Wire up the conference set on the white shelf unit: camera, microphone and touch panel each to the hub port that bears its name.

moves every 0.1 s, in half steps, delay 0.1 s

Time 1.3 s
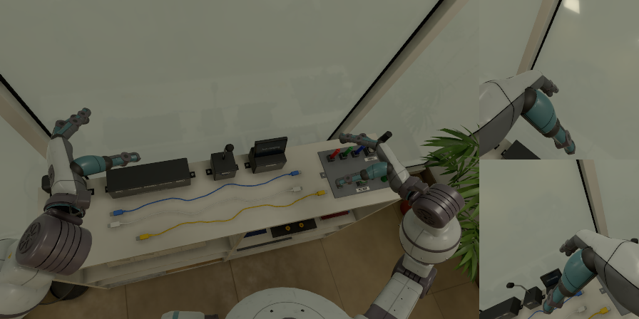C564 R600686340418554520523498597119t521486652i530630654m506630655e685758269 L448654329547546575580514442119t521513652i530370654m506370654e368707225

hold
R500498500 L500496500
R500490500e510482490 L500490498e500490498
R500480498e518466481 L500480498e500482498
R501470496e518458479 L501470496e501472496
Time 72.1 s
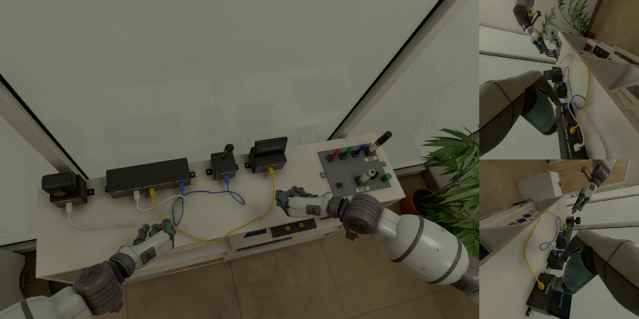C564 R571731329482569570403500475019t521530654i522586655m509554593e696676235 L468733299485569570405510470019t521469653i522414655m509446593e371663180

hold
hold
hold
hold
hold
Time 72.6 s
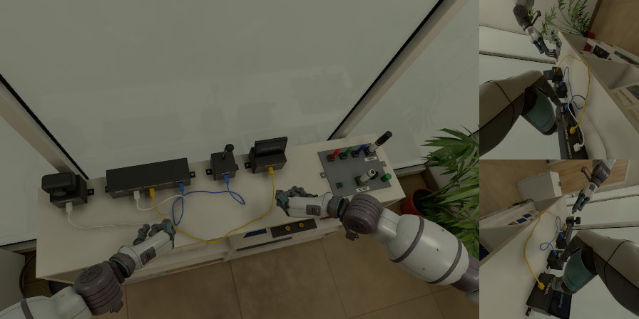C564 R571731329482569570403500475019t521530654i522586655m509554593e696676235 L468733299485569570405510470019t521469653i522414655m509446593e371663180

done
